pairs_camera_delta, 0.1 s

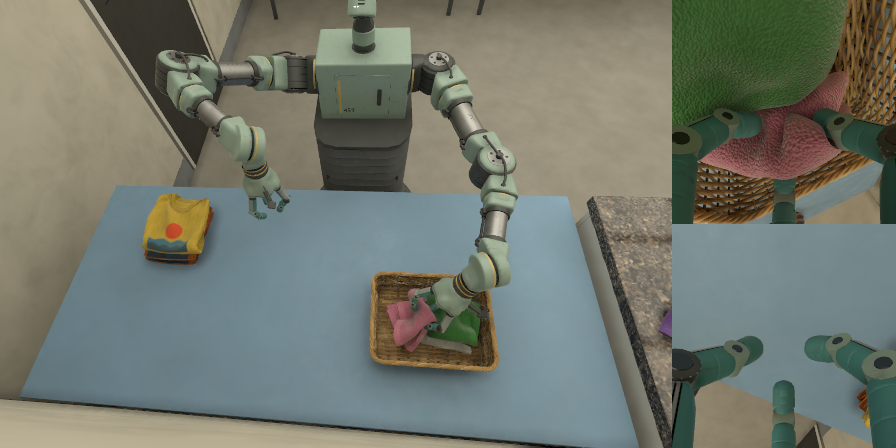R -184 -45 993, 6 56 82, -100 -3 9, 36, tips 0 -26 146, 23 13 146, -23 13 146. L 236 236 944, -41 58 71, 9 80 -60, 43, tips 0 32 146, 24 -14 146, -25 -14 146. Base. Camera 1835, -7 -49 -87

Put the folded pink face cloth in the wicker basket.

R: position x=+0 y=+0 z=+0 grip=+1 thumb thumb_x=+0 thumb_y=+0 thumb_z=+0 index index_x=+0 index_y=+0 index_z=+0 middle middle_x=+0 middle_y=+0 middle_z=+0 | L: position x=+1 y=-2 z=-3 rotation rx=-0.3 ry=+2.2 rz=-1.2 grip=+32 thumb thumb_x=+0 thumb_y=+11 thumb_z=+1 index index_x=+14 index_y=-8 index_z=+1 middle middle_x=-13 middle_y=-8 middle_z=+1 | base forward=+0 left=+0 turn_left=+0.0
